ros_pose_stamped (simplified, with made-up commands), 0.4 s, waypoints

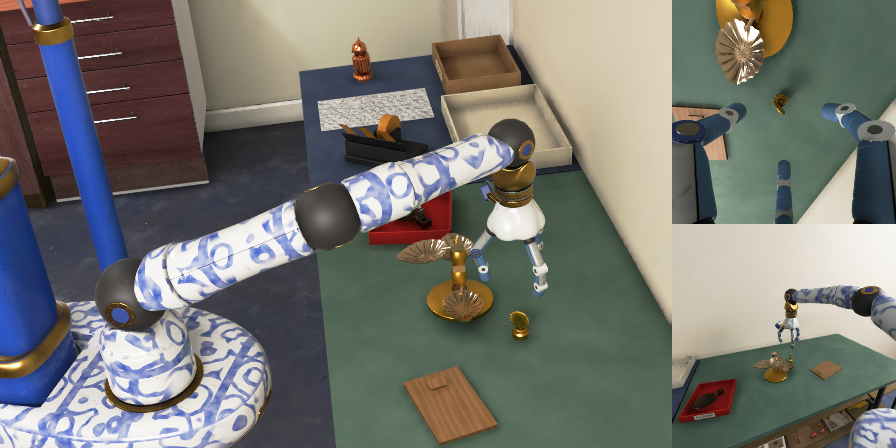R 604 307 136, 4 4 -100, 98 17 4, 94, tips 0 -55 146, 48 28 147, -48 28 147. Base. Camera 806 -1113 1159, -29 80 -53, 96 28 -10
pose: {position: {x: 0.6042, y: 0.3069, z: 0.1360}, orientation: {x: 0.643, y: 0.765, z: 0.026, w: 0.002}}
gripper: {position: 0.0943}
thumb: {thumb_x: 0.0000, thumb_y: -0.0553, thumb_z: 0.1463}
index: {index_x: 0.0475, index_y: 0.0275, index_z: 0.1466}
middle: {middle_x: -0.0477, middle_y: 0.0277, middle_z: 0.1466}
base: {forward: 0.0000, left: 0.0000, turn_left: 0.000}

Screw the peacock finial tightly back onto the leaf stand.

pose: {position: {x: 0.6065, y: 0.3044, z: 0.0846}, orientation: {x: 0.632, y: 0.775, z: 0.001, w: -0.001}}
gripper: {position: 0.0945}
thumb: {thumb_x: 0.0000, thumb_y: -0.0556, thumb_z: 0.1463}
index: {index_x: 0.0478, index_y: 0.0278, index_z: 0.1466}
middle: {middle_x: -0.0483, middle_y: 0.0282, middle_z: 0.1464}
base: {forward: 0.0001, left: -0.0001, turn_left: 0.000}
